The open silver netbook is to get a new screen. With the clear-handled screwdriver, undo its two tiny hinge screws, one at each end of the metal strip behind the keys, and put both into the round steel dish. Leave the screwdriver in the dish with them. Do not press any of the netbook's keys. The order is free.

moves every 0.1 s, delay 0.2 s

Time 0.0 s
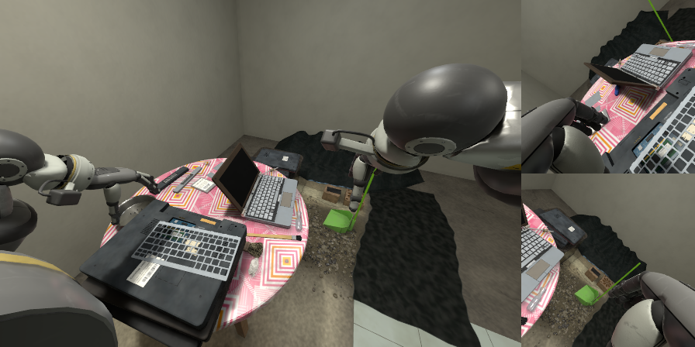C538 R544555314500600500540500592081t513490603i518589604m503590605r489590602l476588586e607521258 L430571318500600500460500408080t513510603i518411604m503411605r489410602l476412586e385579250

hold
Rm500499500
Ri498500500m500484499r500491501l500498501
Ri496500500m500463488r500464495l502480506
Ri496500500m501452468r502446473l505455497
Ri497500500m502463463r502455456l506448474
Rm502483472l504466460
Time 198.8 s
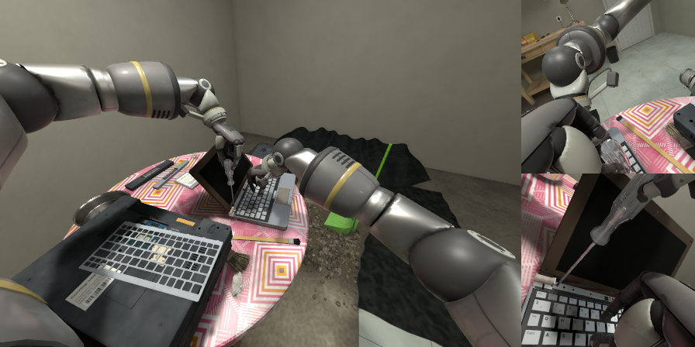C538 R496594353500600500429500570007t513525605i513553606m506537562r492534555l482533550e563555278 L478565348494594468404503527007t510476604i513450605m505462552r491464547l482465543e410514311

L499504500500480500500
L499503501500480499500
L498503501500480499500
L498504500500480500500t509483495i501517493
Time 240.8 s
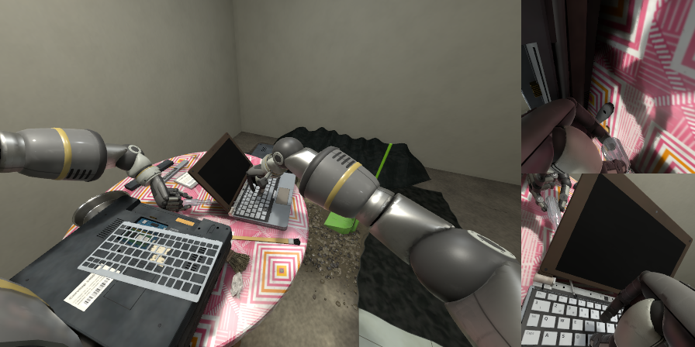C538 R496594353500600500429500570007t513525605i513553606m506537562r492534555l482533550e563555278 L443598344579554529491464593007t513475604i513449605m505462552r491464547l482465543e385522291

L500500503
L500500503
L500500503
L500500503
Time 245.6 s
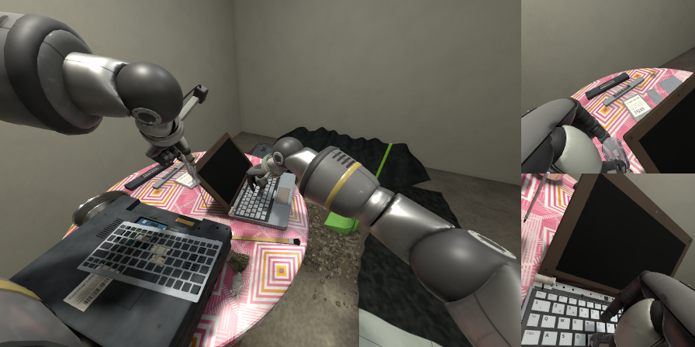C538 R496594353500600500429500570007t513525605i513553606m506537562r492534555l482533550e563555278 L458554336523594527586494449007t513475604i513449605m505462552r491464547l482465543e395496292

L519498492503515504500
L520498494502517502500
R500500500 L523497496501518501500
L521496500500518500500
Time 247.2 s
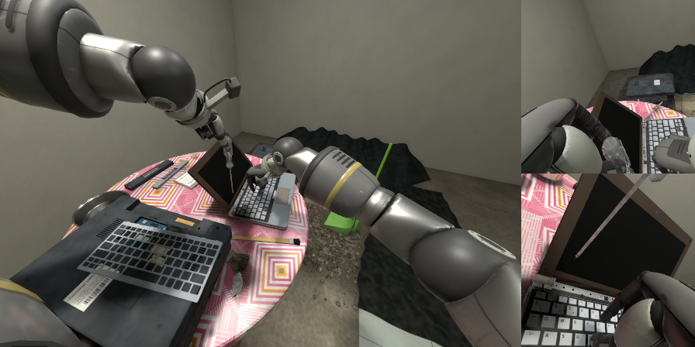C538 R496594353500600500429500571007t513525605i513553606m506537562r492534555l482533550e563555278 L479548345532594514529504404006t513474604i515448606m505462552r491464547l482465543e396495293

R516485517507514505500 L506495525500512500500
R515485517507515505500 L506495526500513500500t506482493
R514485518507514505500 L506496525500513500500t509483493i492518491
R514486519507514505500 L507496525500513500500t511483494
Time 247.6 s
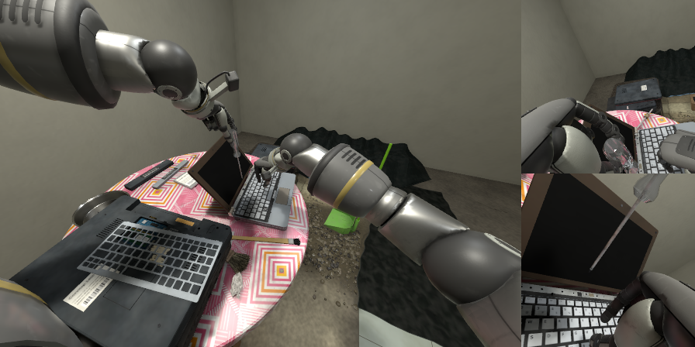C538 R502587360494599510445488583007t513525605i513553606m506537562r492534555l482533550e567555277 L481546355534594508512504401003t509472603i525452605m505462552r491464547l482465543e397495294

R511489519507515505500 L507495525500513500500t512484494
R508492518506515505500e497500501 L506495525500513499500i494518492
R505493519506514506500e494500501 L506495526500513499500
R504494520507514506500 L506495526500513500500
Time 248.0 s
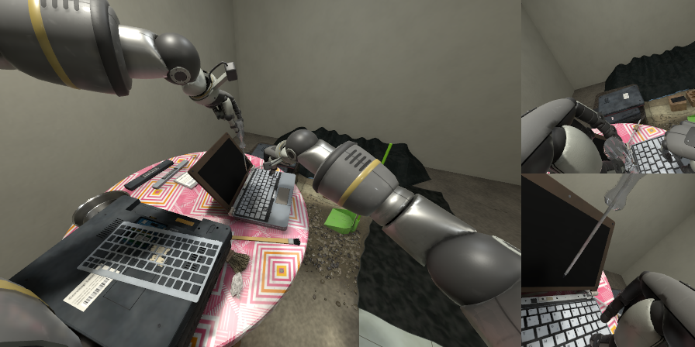C538 R506582369490597522466476591007t513525605i513553606m506537562r492534555l482533550e567555277 L484544366535594501492504400006t514475604i521449606m505462552r491464547l482465543e401495298

R504496520507514506500 L506495525501513500500
R503496520506514505500e488500504 L506496525501513500500t502482494i498518493
R503496520506514505500e488494506 L506496526500513500500
R502495519507513505500e488492505 L506496524500512500500
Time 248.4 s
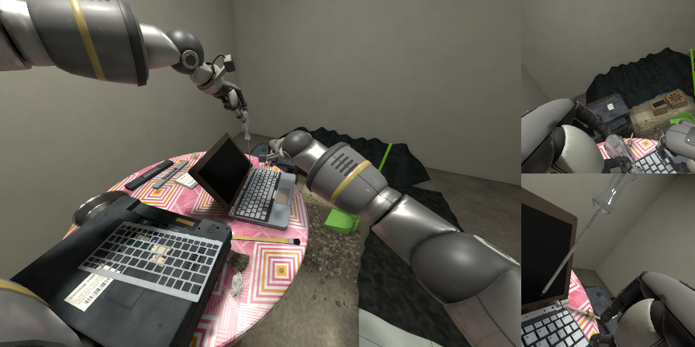C538 R508580379487593533488465593007t513525605i513553606m506537562r492534555l482533550e562556278 L487542377535594494472504404007t519475604i518449606m505462552r491464547l482465543e407497304

R502497512504508503500e492495503 L504497514501507500500t500483494i500517493
R500499503501503501500e497499501
Lt498483494i502516493
hold
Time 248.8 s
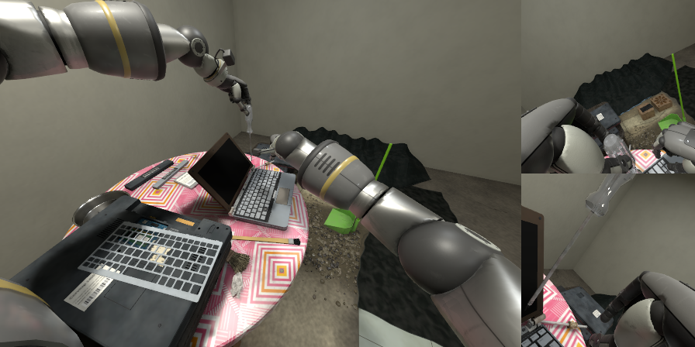C538 R509579384487591540502460591007t513525605i513553606m506537562r492534555l482533550e559554280 L488541384534594490461504408006t521474604i513449605m505462552r491464547l482465543e412499308

R500502500 L500502500
R500510501e495522499 L500510501499500500500t496484494i502516494e500507503
R500521501499500501500e489547498 L501521502498500501500e499516506
R500530501498500501500e487558498 L501529503e498521507
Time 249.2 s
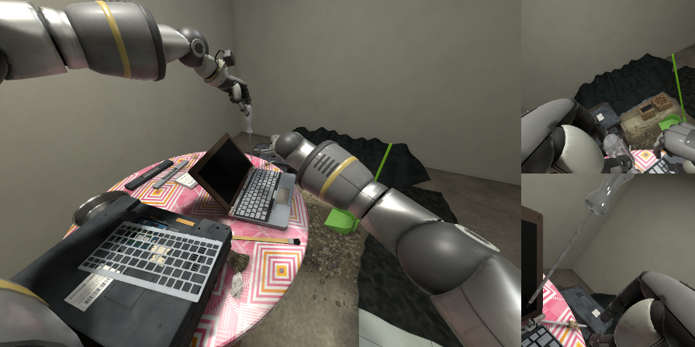C538 R508579384487590541502459591007t513525605i513553606m506537562r492534555l482533550e558557279 L488541384534594490461504408006t520474604i514449605m505462552r491464547l482465543e412500308

R501528501e486555498 L500526502e495521505
R499520499e484548498 L499519498e494520503
R499515499e484542498 L499516498e495518502
R500513500501500499500e483537499 L500513499t497484495i503517494e495517501
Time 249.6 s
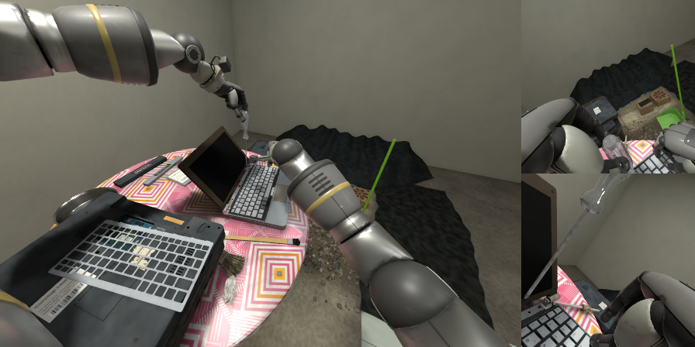C538 R506582378486591539502461592007t513525605i513553606m506537562r492534555l482533550e549570272 L486543378533594489462502408007t517474604i513448605m505462552r491464547l482465543e408499304

R500505501502500499500e482530499 L500505499501500499500e495513500
R500497500e484516499 L499497498e497504498
hold
hold
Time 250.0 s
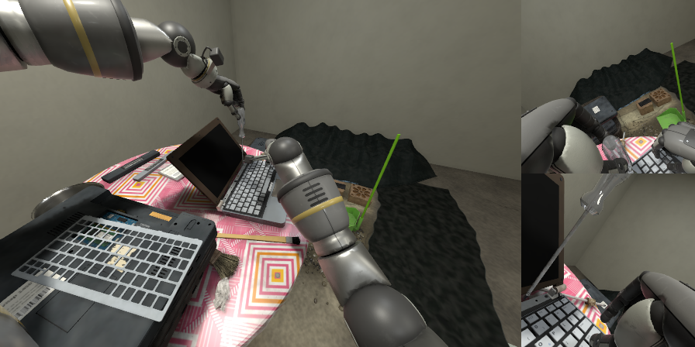C538 R504577374487591540502460592007t513525605i513553606m506537562r492534555l482533550e540575268 L484539374534594490462504408007t515475604i513448606m505462552r491464547l482465543e404496300

hold
hold
R499501505 L501501504501508500500
R499501511e502489507 L502502509502516500500
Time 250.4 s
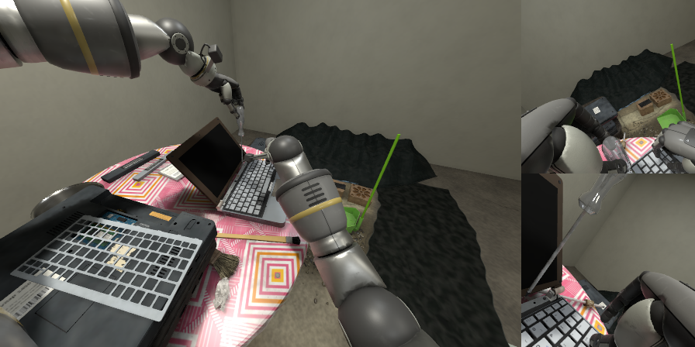C538 R504577374487591540502460591007t513525605i513553606m506537562r492534555l482533550e540575268 L484539374534594490462504408007t514475604i513448606m505462552r491464547l482465543e404496301

R499502513e504487508 L501505512502518499500
R500501513e503487508 L502504510502518499500
R499500512e501486508 L502503509501518499500i503518493
R499501513e499485508 L502504510501518499500
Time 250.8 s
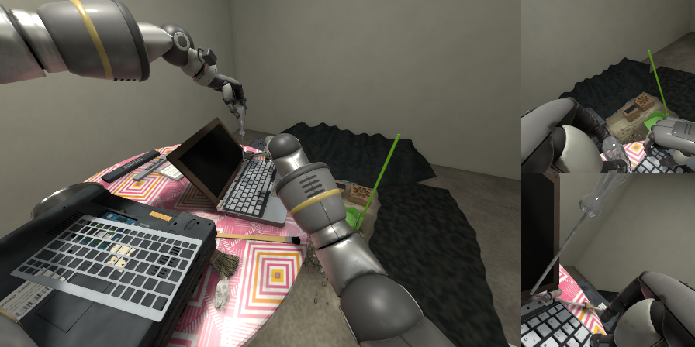C538 R504577379487591540502460591007t513525605i513553606m506537562r492534555l482533550e540570271 L484540378531594484439507421007t514475604i513448606m505462552r491464547l482465543e408502305

R499502513e498485508 L502504510502518499500
R500501512501501500500e499486507 L502505509502518499500
R500500512e498485507 L501508511501518499500
R499501511500500500500e496485507 L501511513500516500500
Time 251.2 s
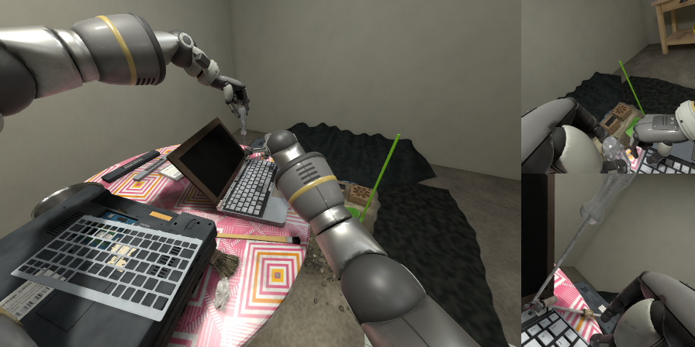C538 R504578385487590541503459591007t513525605i513553606m506537562r492534555l482533550e540563275 L485542382527594478420509441007t514475604i513448606m505462552r491464547l482465543e416508312

R500501507e497490504 L501508508500510500500
Re500497501 L501503502
hold
R500500500
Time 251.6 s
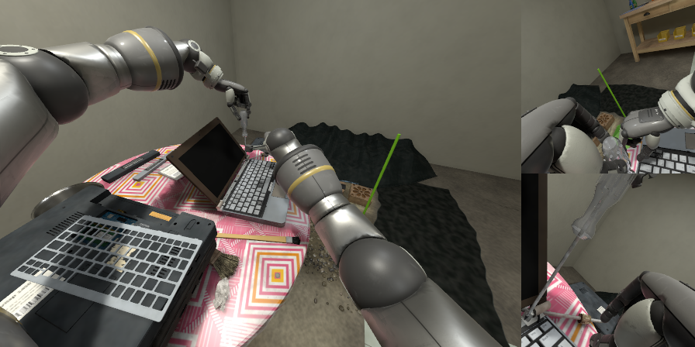C538 R504578388487590541503459591007t513525605i513553606m506537562r492534555l482533550e539559277 L485545385524594474412510454007t514475604i513448606m505462552r491464547l482465543e424511316

hold
hold
Lt499484494
hold
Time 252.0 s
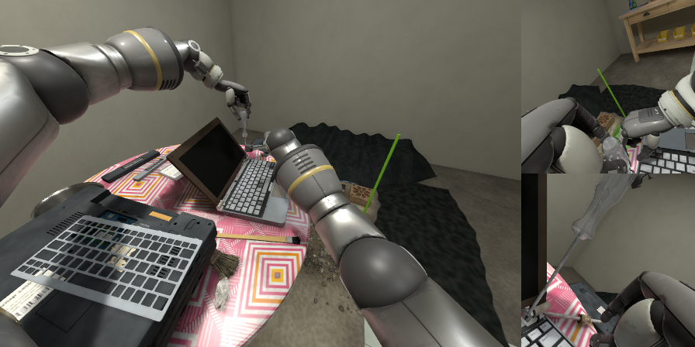C538 R504578388487590541503459591007t513525605i513553606m506537562r492534555l482533550e539559277 L485545385524594474412510454007t514475604i513448606m505462552r491464547l482465543e424511316

hold
L499501501500501501500
L498503501
R500500500 L499503500499500501500
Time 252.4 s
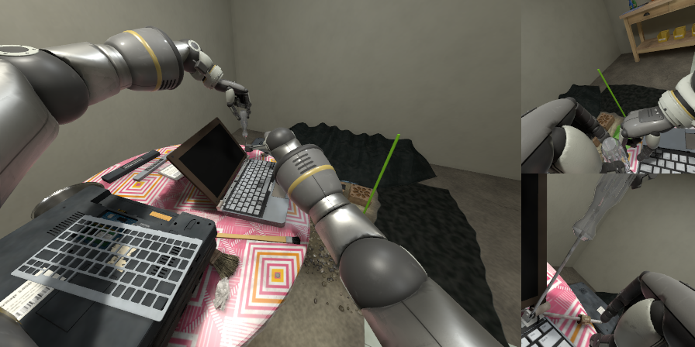C538 R504578388487590541503459591007t513525605i513553606m506537562r492534555l482533550e539559277 L485545385523594474412509454007t511475604i513448605m505462552r491464547l482465543e425511316

Lt502484495
hold
hold
hold
L501501501498500501500t503483495
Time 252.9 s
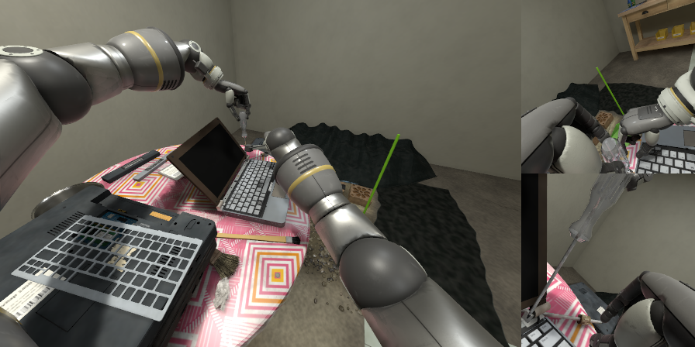C538 R504578388487590541503459591007t513525605i513553606m506537562r492534555l482533550e539559277 L485546385522594473411508454007t511475604i513449605m505462552r491464547l482465543e425511316

L501502501497500502500
hold
L500502500499501501500
hold
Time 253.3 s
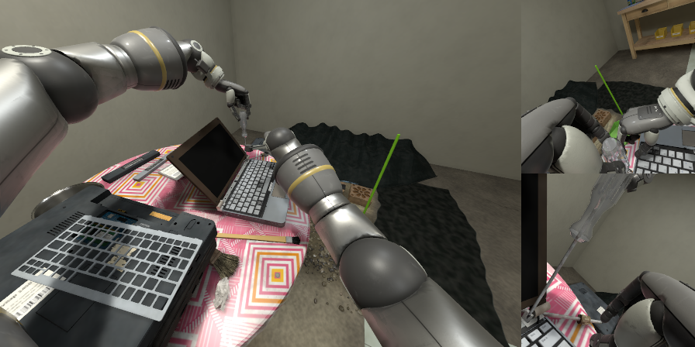C538 R504578388487590541503459591007t513525605i513553606m506537562r492534555l482533550e539559277 L485546385521593471411505454007t512475604i513449605m505462552r491464547l482465543e427511317

R500500500
hold
L499499500
L500499500
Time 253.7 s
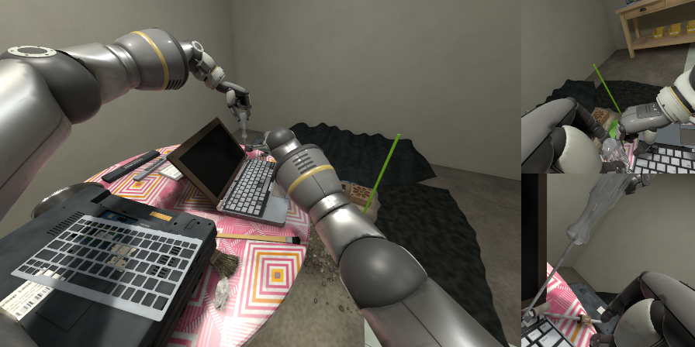C538 R503578388487590541503459591007t513525605i513553606m506537562r492534555l482533550e539559277 L485546385520593470411505455007t512475604i513449605m505462552r491464547l482465543e428512317

hold
L500500500
L500502500
hold
hold
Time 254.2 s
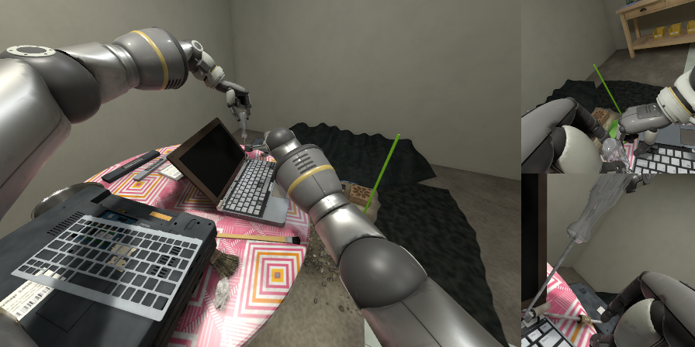C538 R503578388487590541503459591007t513525605i513553606m506537562r492534555l482533550e539559277 L485546385520593470411505455007t512475604i513449605m505462552r491464547l482465543e428512317

hold
Lt504483494
L500501500
L500502500
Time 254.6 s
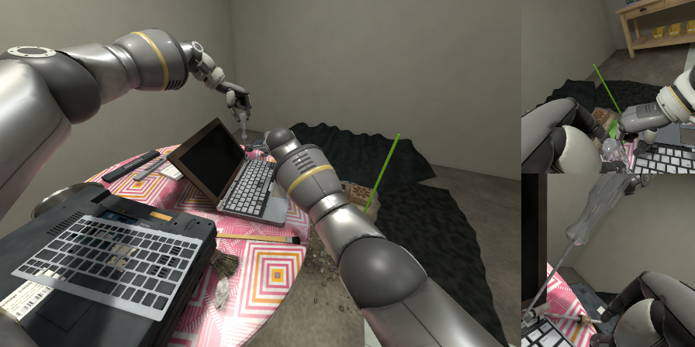C538 R503578388487590541503459591007t513525605i513553606m506537562r492534555l482533550e539559277 L485546385520593470411505455007t512475604i513449605m505462552r491464547l482465543e428512317

hold
hold
L500500500
Lt500483494
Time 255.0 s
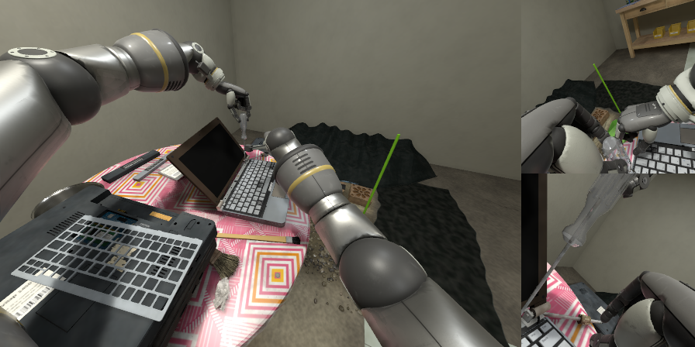C538 R503578388487590541503459591007t513525605i513553606m506537562r492534555l482533550e539559277 L485547385520593470411505455007t515475604i513449605m505462552r491464547l482465543e428512317

hold
hold
L500498500t501479492i504522490
L500497500t501478492i504523490
L500497499e498503500
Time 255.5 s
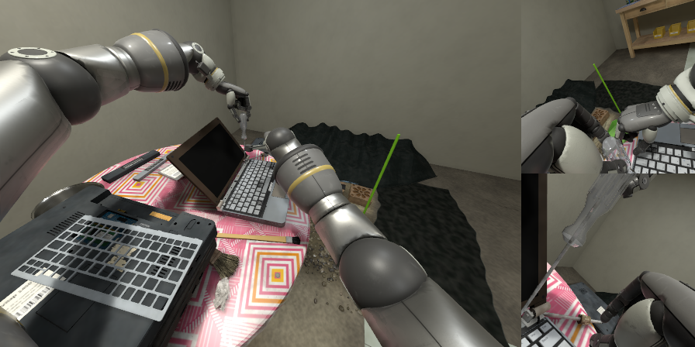C538 R503578388487590541503459591007t513525605i513553606m506537562r492534555l482533550e539559277 L485547385520593470411505455007t514475604i513449605m505462552r491464547l482465543e428512317

L499497499
L499498499
Lt504478491
L500499499
